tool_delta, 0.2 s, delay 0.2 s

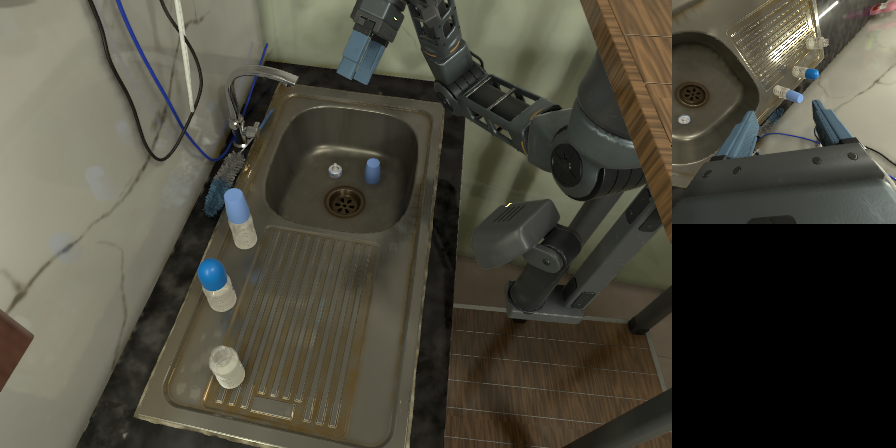R 33 519 711, -42 76 -49, -37 -64 -68, 76. Camera 868, 0 81 59, 100 0 0

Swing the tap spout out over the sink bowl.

R411424538557478484500
